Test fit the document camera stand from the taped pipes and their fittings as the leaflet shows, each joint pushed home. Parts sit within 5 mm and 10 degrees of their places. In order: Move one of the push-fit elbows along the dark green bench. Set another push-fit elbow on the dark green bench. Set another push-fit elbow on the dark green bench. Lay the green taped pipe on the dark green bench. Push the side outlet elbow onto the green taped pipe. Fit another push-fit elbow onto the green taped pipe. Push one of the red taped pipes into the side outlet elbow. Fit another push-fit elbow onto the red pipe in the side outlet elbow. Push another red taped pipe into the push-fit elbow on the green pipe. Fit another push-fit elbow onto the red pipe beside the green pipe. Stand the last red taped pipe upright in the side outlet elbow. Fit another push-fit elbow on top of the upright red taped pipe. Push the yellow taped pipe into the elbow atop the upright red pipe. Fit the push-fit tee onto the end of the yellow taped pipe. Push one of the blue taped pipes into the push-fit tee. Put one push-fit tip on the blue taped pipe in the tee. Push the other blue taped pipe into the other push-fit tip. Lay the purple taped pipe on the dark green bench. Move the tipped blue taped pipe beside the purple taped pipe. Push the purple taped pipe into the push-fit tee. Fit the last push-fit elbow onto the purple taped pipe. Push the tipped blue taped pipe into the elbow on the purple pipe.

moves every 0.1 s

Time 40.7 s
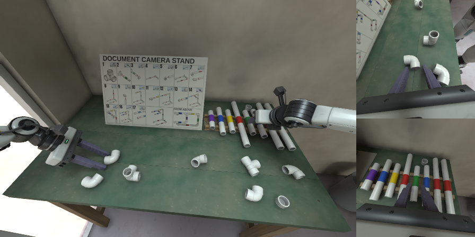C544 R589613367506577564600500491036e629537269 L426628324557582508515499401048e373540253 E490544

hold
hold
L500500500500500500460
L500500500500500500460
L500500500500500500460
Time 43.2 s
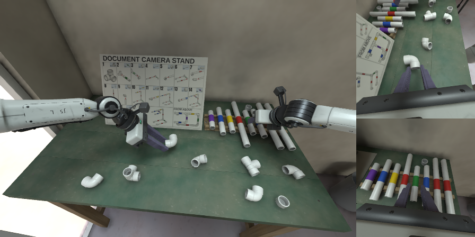C544 R589613367506577564600500491036e629537269 L490616336556582509516500401032e399532281 E490544

L552500510500499499500e539498521
L553500509
L553499510
L552500510
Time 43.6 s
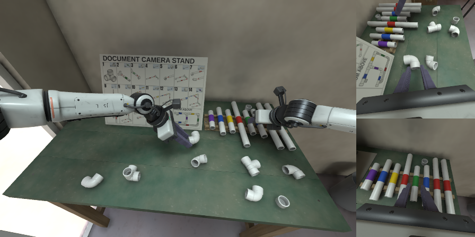C544 R589613367506577564600500491036e629537269 L513615340557582509517499401032e418533290 E490544

L549502509
L543504508501499500500
L528509505
L512514502
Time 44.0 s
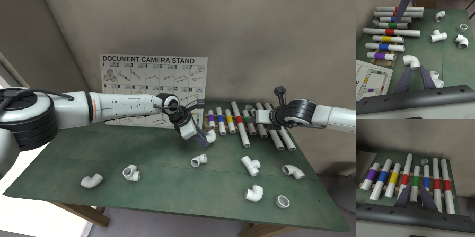C544 R589613367506577564600500491036e629537269 L529619342556582510517500402032e435537293 E490544

L502510501
hold
hold
L500500500
hold
